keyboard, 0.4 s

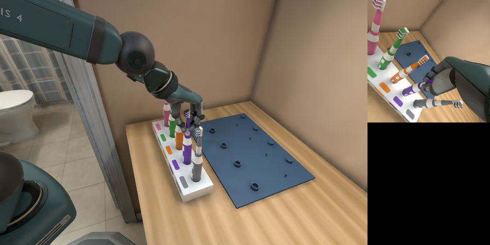R 15 312 391, 6 99 -10, 87 0 48, 2, tips 15 38 124, 21 57 126, 4 53 125. Base. Camera 485, 1 61 79, 100 -2 0

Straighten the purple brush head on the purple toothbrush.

> a2 w6 x2 thumb 0 3 -2 index 0 -3 -1 middle 0 -1 0
